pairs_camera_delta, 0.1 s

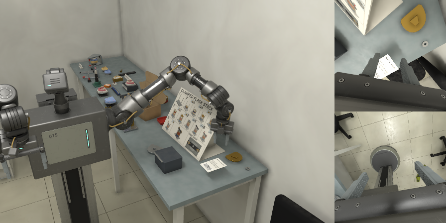R -501 209 1096, 1 89 46, -90 21 -39, 110. L 277 156 1583, 2 86 52, 94 16 -30, 48. Base. Camera 1039, -1 -89 -46

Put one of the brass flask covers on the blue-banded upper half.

R: position x=+0 y=+0 z=+0 | L: position x=+45 y=-8 z=+36 rotation rx=+1.6 ry=+16.2 rz=+6.8 | base forward=+0 left=+0 turn_left=+0.0
